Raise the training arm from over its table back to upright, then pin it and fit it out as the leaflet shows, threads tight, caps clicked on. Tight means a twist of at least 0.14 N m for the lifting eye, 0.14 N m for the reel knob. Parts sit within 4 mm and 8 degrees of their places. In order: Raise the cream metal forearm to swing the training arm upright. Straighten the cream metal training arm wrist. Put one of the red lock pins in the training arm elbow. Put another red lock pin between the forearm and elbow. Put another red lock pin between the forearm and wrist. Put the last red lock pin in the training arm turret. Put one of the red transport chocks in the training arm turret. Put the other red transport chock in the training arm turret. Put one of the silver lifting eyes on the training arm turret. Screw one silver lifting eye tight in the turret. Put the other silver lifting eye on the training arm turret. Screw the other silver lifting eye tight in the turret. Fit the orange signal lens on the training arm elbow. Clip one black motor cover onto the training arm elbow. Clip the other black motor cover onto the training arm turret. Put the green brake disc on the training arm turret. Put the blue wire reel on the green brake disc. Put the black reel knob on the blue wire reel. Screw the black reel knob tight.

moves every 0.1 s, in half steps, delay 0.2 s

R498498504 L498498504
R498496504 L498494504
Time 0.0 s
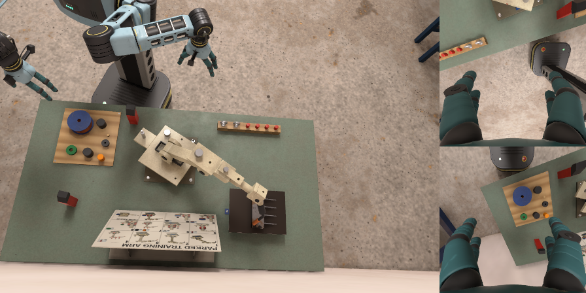C570 R365747383500600500594500466112t519434631i519566631m481566631r481434631e318723434 L506750418500600500406500533112t519566631i519434631m481434631r481566631e433701398

R498486504e500488500 L499486502e497490501
R499474502e500474500 L499472502e498476499
R501458503e500458500 L499458502e498458499
R500444504e501446498 L500444504e498446499
R500432504e503436499 L500432504e499440502
R498430504e503436499 L500430504e499440502
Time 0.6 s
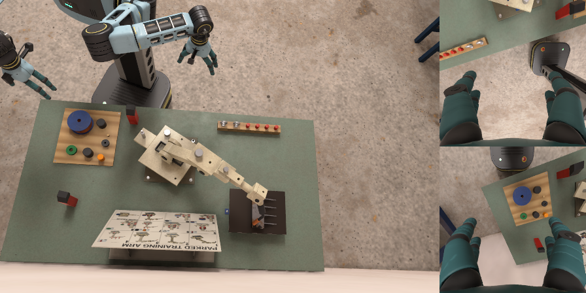C570 R365744383500600500594500466112t519434631i519566631m481566631r481434631e318720434 L506746418500600500406500533112t519566631i519434631m481434631r481566631e433698398

R498434504e503438499 L498434504e497444501
R499438502e503442499 L498440504e497444501
R499442502e501444498 L499442502e497446501
R499444502e500446500 L499444502e497448501
R498448504e500448500 L499446502e497450501
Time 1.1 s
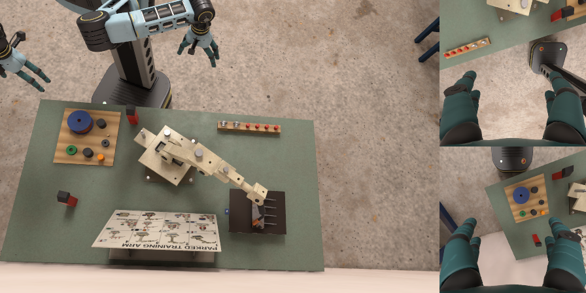C570 R365731383500600500594500466112t519434631i519566631m481566631r481434631e318707434 L506734418500600500406500533112t519566631i519434631m481434631r481566631e433686399

R498448504e500450500 L498446504e497452501
R498450504e500452500 L498450504e498452499
R498446504e500448500 L498446504e498450499
R498446504e500446500 L498448504e498448499
R498444504e500444500 L498444504e497446501
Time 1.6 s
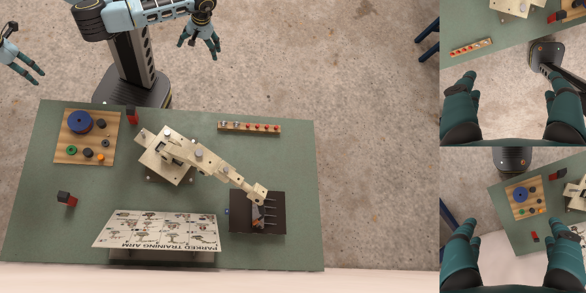C570 R365720383500600500594500466112t519434631i519566631m481566631r481434631e318697434 L506723418500600500406500533112t519566631i519434631m481434631r481566631e433675399

R498446504e500446500 L498446504e497448501
R500446504e500448500 L498446504e497448501
R498454504e500452500 L499452502e498450499
R498464504e498460499 L499464502e496458498
hold
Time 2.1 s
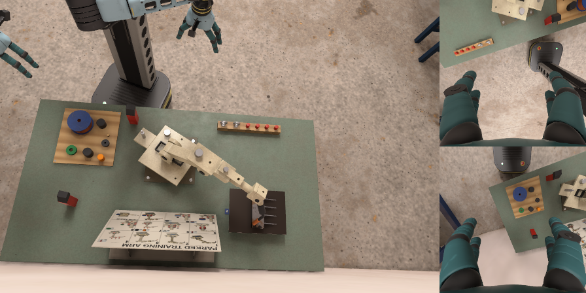C570 R365709383500600500594500466112t519434631i519566631m481566631r481434631e318686434 L506712418500600500406500533112t519566631i519434631m481434631r481566631e433665399

L498490504
hold
hold
hold
hold
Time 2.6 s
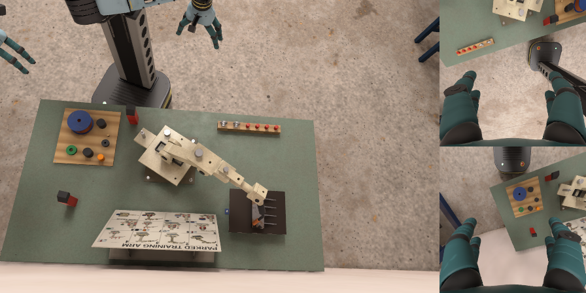C570 R365705383500600500594500466112t519434631i519566631m481566631r481434631e318681434 L506708418500600500406500533112t519566631i519434631m481434631r481566631e432659398

B501504502
B504512506
B507521510
B510530514
R512500495 L512504495 B512538518
B514544521
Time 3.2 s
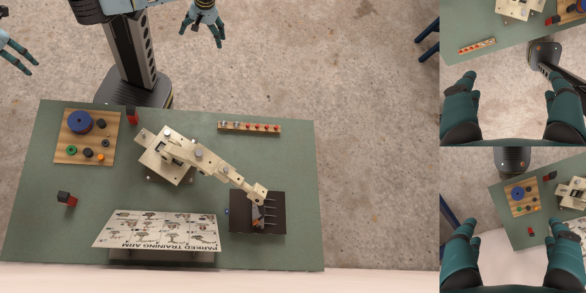C570 R369705380500600500595500468112t519434631i519566631m481566631r481434631e323681430 L509707418500600500405501532112t519566631i519434631m481434631r481566631e438659396

B516550524
B517555526
B518558528
B518560529
B519561529
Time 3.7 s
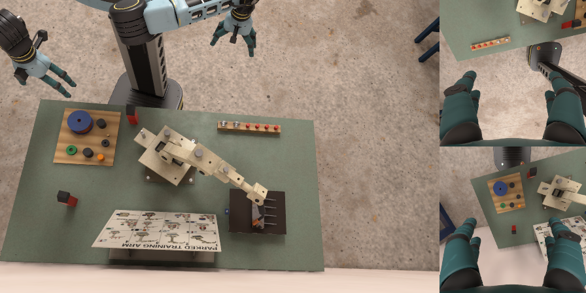C570 R405705360500600500597500477112t519434631i519566631m481566631r481434631e356681403 L540708410500600500403500523112t519566631i519434631m481434631r481566631e474659381

B519561529
B518560529
B517556527
B516551525
B515546522
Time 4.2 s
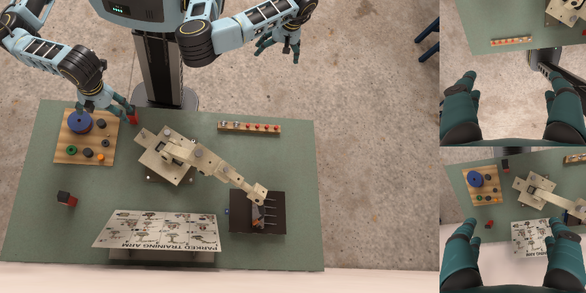C570 R448705341500600500599500487112t519434631i519566631m481566631r481434631e394681379 L577708405500600500401500512112t519566631i519434631m481434631r481566631e513659370

B513540519
B510532515
B508524512
B505516507
B502507503
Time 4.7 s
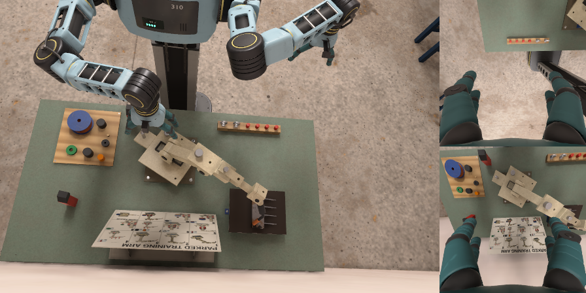C570 R475705332500600500600501494112t519434631i519566631m481566631r481434631e415681368 L600708405500600500400500506112t519566631i519434631m481434631r481566631e535659366

hold
hold
hold
hold
hold
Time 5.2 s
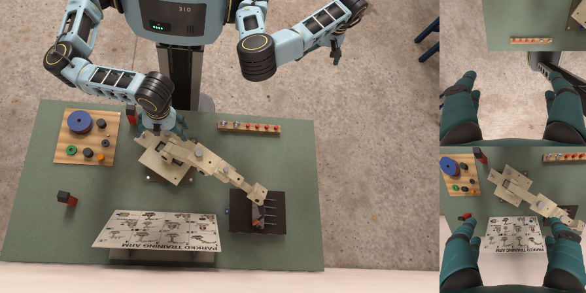C570 R480705331500600500600500495112t519434631i519566631m481566631r481434631e420681366 L604707405500600500400500504112t519566631i519434631m481434631r481566631e540659365

hold
hold
hold
E499500
E485500
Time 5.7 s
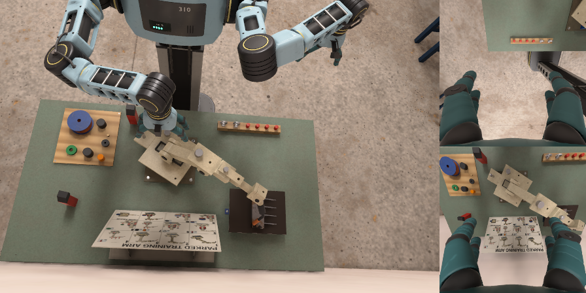C570 R481705330500600500600500495112t519434631i519566631m481566631r481434631e420681366 L605708405500600500400500504112t519566631i519434631m481434631r481566631e540659365

E457499
E422499
E391498
E373498
E371498
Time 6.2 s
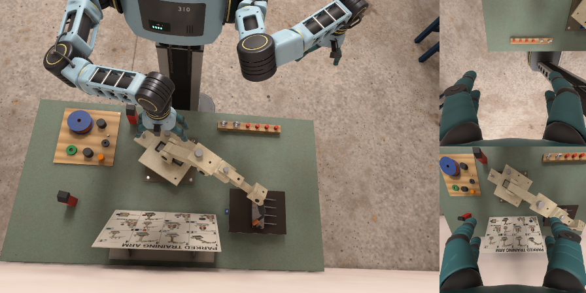C570 R481705330500600500600500495112t519434631i519566631m481566631r481434631e420681366 L604708405500600500400500504112t519566631i519434631m481434631r481566631e540659365

E386498
E416499
hold
hold
hold
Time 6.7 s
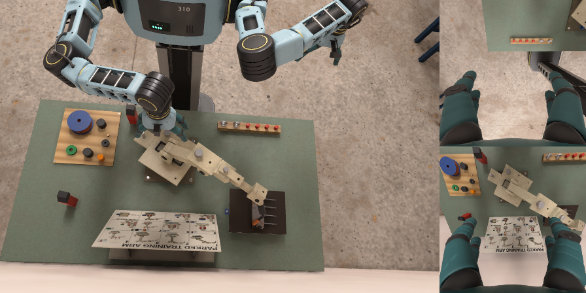C570 R480705330500600500600500495112t519434631i519566631m481566631r481434631e420681366 L604708405500600500400500504112t519566631i519434631m481434631r481566631e540659365

hold
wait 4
L500498506502502500500
L502498510508508498500
L507498516516514495500e496524492
L511496523524522495500e495538486
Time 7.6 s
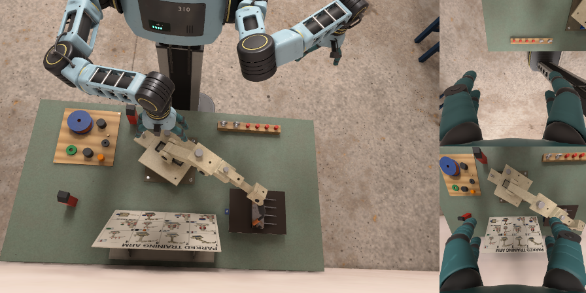C570 R480705330500600500600500495112t519434631i519566631m481566631r481434631e420681366 L604708405500600500400500504112t519566631i519434631m481434631r481566631e540659365

L515494529534530494500e497552484
L522490537544538494500e495562482
L526486543552546494500e495574482
L530478545562554497500e491588482
L534468546572562503500e493598486
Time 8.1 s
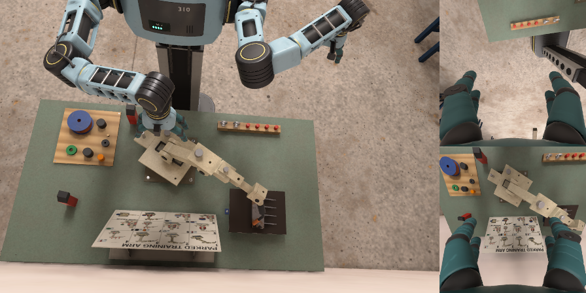C570 R480705330500600500600500495112t519434631i519566631m481566631r481434631e420681366 L607707410505598517402501520112t519566631i519434631m481434631r481566631e540666363

L538458544584566508500e494616492
L542446538595570518500e492626498
L543436526607572525500e494636510
L545426512618572536500e495644522
L546420492628568546500e496652536
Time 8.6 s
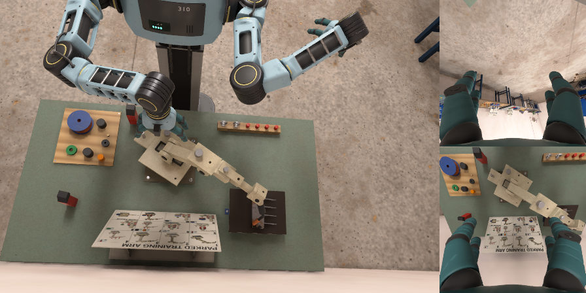C570 R480705330500600500600500495112t519434631i519566631m481566631r481434631e420681366 L616699420521575563422473557112t519566631i519434631m481434631r481566631e539690360

L545416470641562555500e496656552
L543420442653552565500e497658570
L540430414664540572500e498658590
L535450384676526576500e499654610
L529478358686510577500e500646630
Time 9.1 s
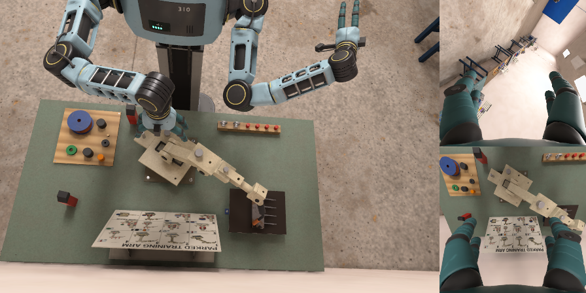C570 R480705330500600500600500495112t519434631i519566631m481566631r481434631e420681366 L625683418539519590463413534112t519566631i519434631m481434631r481566631e539714367

L524516339696494573500e501634648
L516560327703478566500e504616666
L508606321709468552500e507598680
L487634304702472530500e525576687
L447620274664502500500e560550663
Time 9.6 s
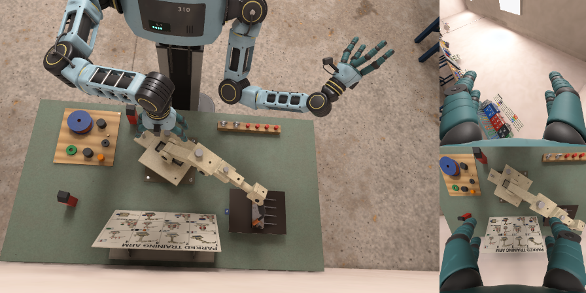C570 R480705330500600500600500495112t519434631i519566631m481566631r481434631e420681366 L632678389558442557513437423112t519566631i519434631m481434631r481566631e539742392

L388582243613544479500e596524618
L315536220574578460500e617502557
L242506220553602441500
L184504245548610422500
L154524290547612402500e629448442
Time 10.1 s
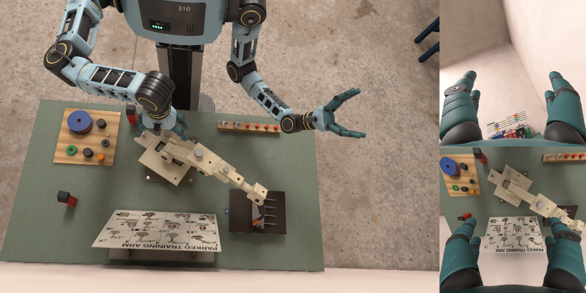C570 R481705331500600500600500495112t519434631i519566631m481566631r481434631e420681366 L619696341557421478510534406112t519566631i519434631m481434631r481566631e550752419

L154564344550604381500e627430430
L193610396552592365500e625414424
L251648444545574348500e621398424
L315650487518552331500
L369626522473536317500
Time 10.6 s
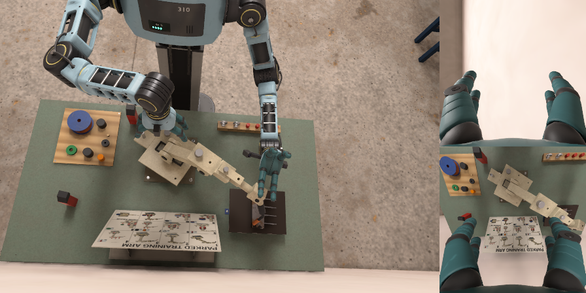C570 R480705330500600500600500495112t519434631i519566631m481566631r481434631e420681366 L547705296461432438487571430112t519566631i519434631m481434631r481566631e577739405

L418596544433534315500e587374444
L465582554407540322500e574374454
L512578549402546334500e563382467
L556576541409550348500e553390481
L592570532419550362500e546402494
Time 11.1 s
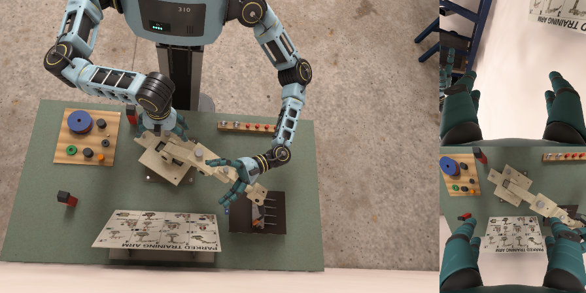C570 R481705330500600500600500495112t519434631i519566631m481566631r481434631e420681366 L522730301408507461539527412112t519566631i519434631m481434631r481566631e594717396

L613560523432546375500e538414504
L625548518445542390500e533428512
L625538514455538404500e527438517
L617526512466532418500e521452515
L603516509475526431500e515464513
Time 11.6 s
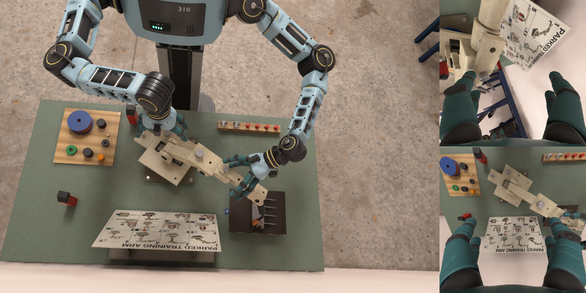C570 R481705331500600500600500495112t519434631i519566631m481566631r481434631e420681366 L539744306428562469504459409112t519566631i519434631m481434631r481566631e601702396

L583510510481520447500e510474510
L562504507486516461500e508478510
L540502506491510474500e504488504
hold
L506498504
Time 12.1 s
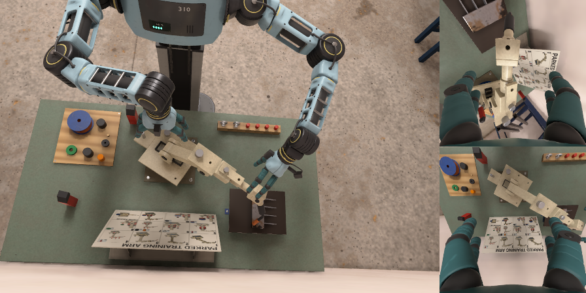C570 R481705330500600500600500495112t519434631i519566631m481566631r481434631e420681366 L560749308456583466466450420112t519566631i519434631m481434631r481566631e605695400

hold
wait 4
L496496504
hold
L496496504
hold
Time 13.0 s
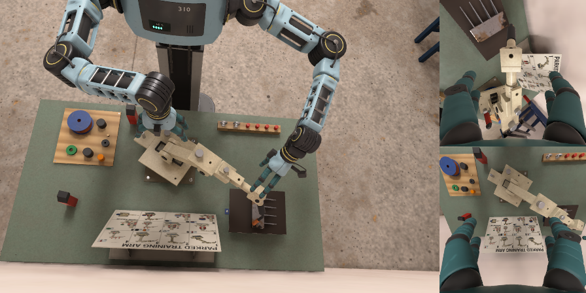C570 R481705330500600500600500495112t519434631i519566631m481566631r481434631e420681366 L563749308460585465462450422112t519566631i519434631m481434631r481566631e605694401

hold
R486504507498498500500t500509500i500491500m500491500r500509500e488498501 L498500502t500491500i500510500m500510500r500490500
R472510509498496498500t500512500i500488500m500488500r500512500e460492506 L496502502t500488500i500512500m500512500r500488500
R443520517496490498500t500511500i500489500m500489500r500511500e423486514 L494506500t500489500i500511500m500511500r500489500
R415532524494484496500t500511499i500490499m500490499r500510499e391478525 L492510498t500489500i500511500m500511500r500489500
R385544531494480496500t500511500i500489500m500489500r500511500e362470545 L492514498502500498500t500489500i500511500m500511500r500489500
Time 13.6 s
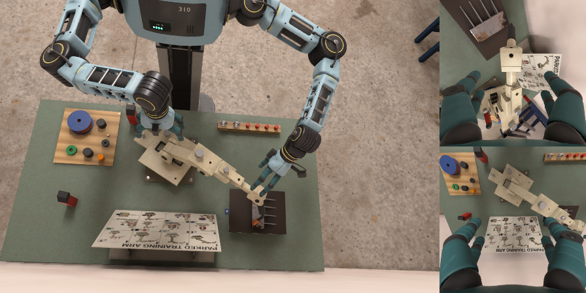C570 R477706331500600498600500498094t519445631i519555632m481555632r481445632e414680366 L563750308460585465462450422094t519555631i519444631m481445631r481555631e605694401

R366552538494476494500t500511500i500489500m500489500r500511500e349478563 L492514498t500489500i500511500m500511500r500489500
R356556543494474494500t500512500i500488500m500488500r500511500e348500579 L492516498t500498500i500505500m500504500r500496500
R352558545492474494500t500512500i500489500m500489500r500511500e356518593 L492518498t500487499i500521499m500520499r500480499
R352560545492474496500t500510500i500489500m500489500r500511500 L488526495500500500500t500497500i500505500m500505500r500496500
R352560543490474496500t500505500i500495500m500495500r500505500 L483538489t500485498i500521497m500522497r500478497
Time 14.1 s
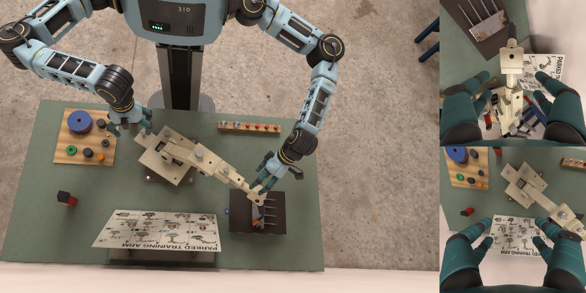C570 R455715337504600493599497512064t519461631i519541631m481541631r481458631e391677375 L562752307461585466461451422071t519544631i519456631m481456632r481544632e605695399

R348562543490472496500t500503500i500495500m500495500r500505500 L475550481t500504500i500494500m500494500r500506500
R344564543490472498500t500503499i500496499m500496499r500504499 L471560477t500499500i500500499m500500499r500499500
R344564545490472498500t500509499i500487498m500487498r500513498 L471554481t500501500i500496500m500496500r500504500
R348562545488472501500t500503499i500495499m500495499r500505499 L477540487t500495500i500505500m500505500r500495500
R352560545488472501500t500498500i500501500m500501500r500499500 L488522493t500495500
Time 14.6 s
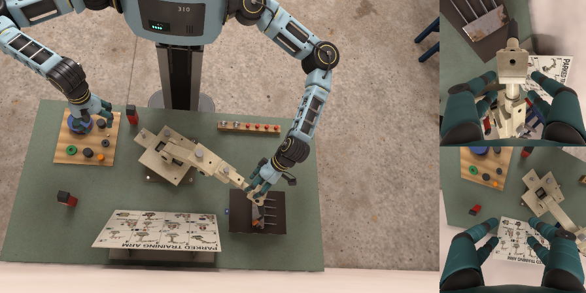C570 R425728345509599487595496531045t519470631i519532631m481532631r481468631e366684400 L558762304460585467461451422054t519536631i519466631m481466631r481534631e602699395

R356558543488474501500t500495501r500496501 L496510498t500495500i500505500m500505500r500495500
R366554540488476501500 Lt500495500i500505500m500505500r500495500
R380548536488480501500 Lt500495500i500500501m500505500r500495500
R407536528492484500500 Lt500495500i500499500m500505500r500495500
R435524519494488502500 Lt500501500m500505500r500495500
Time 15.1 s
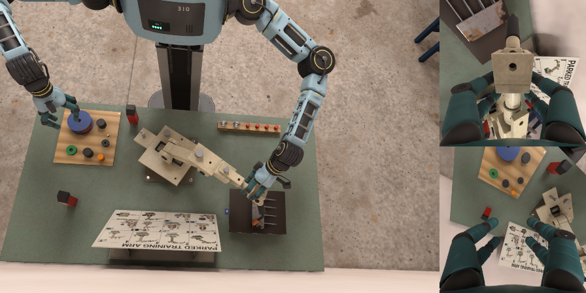C570 R394741353514597480587498549045t519469631i519530631m481530631r481470631e357684434 L556766302461585466461451422042t519529631i519471631m481473631r481527631e599701393

R465512512 Lm500505500r500494500
Lm500505500r500494500
Lm500505500r500494500
R500500502 Lm500501500r500497500
Lt500489497i500517496m500516494r500484494
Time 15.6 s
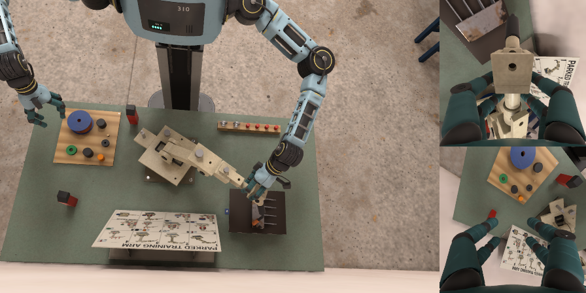C570 R386744355514597478584500554045t519469631i519530631m481530631r481470631e357683441 L556766302461585466461451422044t519530631i519470631m481479631r481521631e599701392

Lt500477493i500533488m500531485r500468484
Lt500471488i500543478m500541474r500459473
Li500542479m500540475
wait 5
L500496504
L496486506498500498500
L490472508496500494500
L479446517489500486500
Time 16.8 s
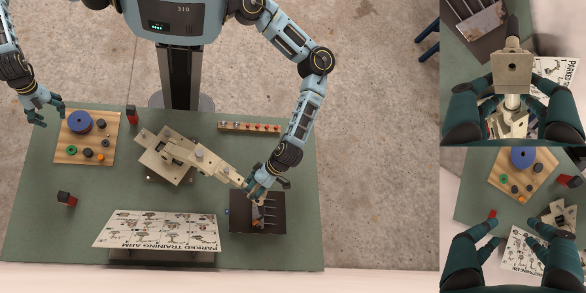C570 R386744355514597478584500554045t519469631i519530631m481530631r481470631e357683441 L555766302461586466461451422037t519526630i519473630m481481631r481518631e599701392

L469424523485500481500
L459410530483500477500
L454402534483500475500
L448402537483502473500
L444404539483502473500
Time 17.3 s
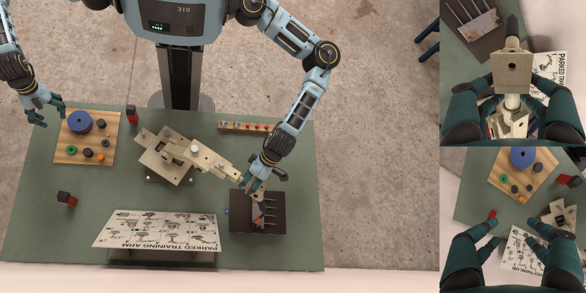C570 R386744355514597478584500554045t519469631i519530631m481530631r481470631e357683441 L551755305471587460456451425037t519526630i519472631m481481631r481518631e602697395

L440408539483502473500
L436412541481500473500
L432416545481500473500
L430418547481502473500e476482459
L424422550483502473500e463482446
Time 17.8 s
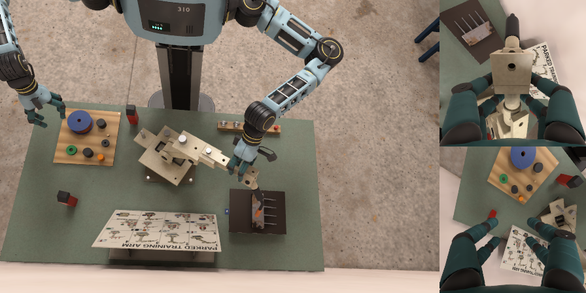C570 R386744355514597478584500554045t519469631i519530631m481530631r481470631e357683441 L540737312488585449446452431037t519526630i519472631m481481631r481518631e602693394

L422426552483502475500e459482442
L434444543487502483500e462486450
L455468532496502494500
L485500513507502512500
L508530498517502527500
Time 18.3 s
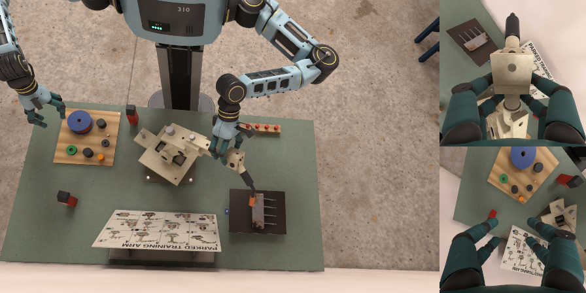C570 R386744355514597478584500554045t519469631i519530631m481530631r481470631e357683441 L527723320503580440438454437037t519526630i519472630m481481631r481518631e596690385

L524554489524500539500
L529570485528500545500
L527578485530500547500
R496500502 L522582489532502549500
L516584493532502549500
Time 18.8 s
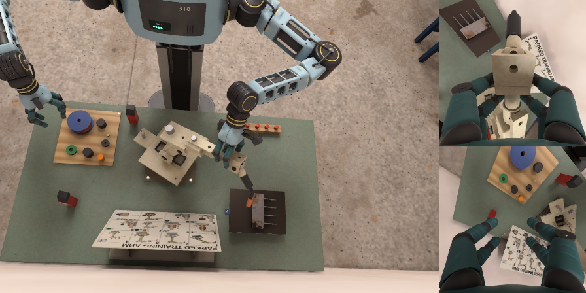C570 R387744355514597478584500554045t519469631i519530631m481530631r481470631e357683440 L531731318485586451448451430037t519526629i519473630m481481631r481518631e600692390

L510584498530500549500
L502582502528500545500
L494570506526500541500
L481540515515500525500
L465504524504500508500
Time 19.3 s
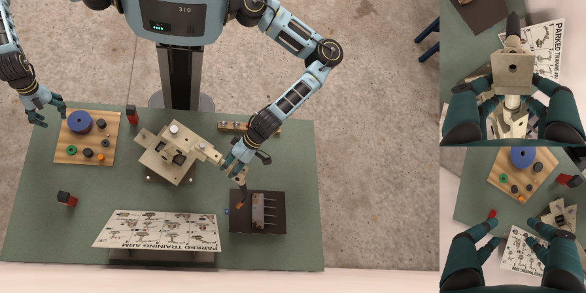C570 R387744355513597478584500554045t519469631i519530631m481530631r481470631e357683441 L534745316461585466461451422037t519526629i519473630m481481631r481518631e602695395

L448468535493502488500
L432446545487502477500
L424436554483500471500
L425440558483496473500
L443454565487488477500
